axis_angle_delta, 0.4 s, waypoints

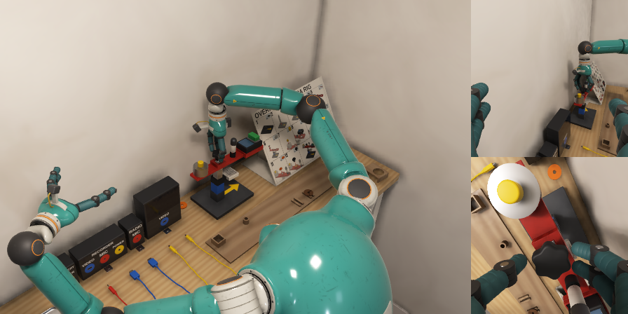R 554 -192 230, -1 0 -100, 90 -43 -1, 49, tips 0 -33 145, 12 32 147, -12 33 147. L 467 343 469, 50 -87 -7, -87 -49 -11, 126, tips 0 75 145, 12 -74 147, -12 -74 147. Base. Camera -445 738 1297, 55 -56 -62, -70 -71 2

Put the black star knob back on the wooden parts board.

right position: 0.0 0.0 0.0; rotation: -0.01 -0.01 -1.00 20.5; gripper: 3.8; thumb: 0.0 0.5 0.0; index: 0.0 -0.5 0.0; middle: 0.0 -0.6 -0.1
left position: 0.0 0.0 0.0
base: 0.0 0.0 0.0
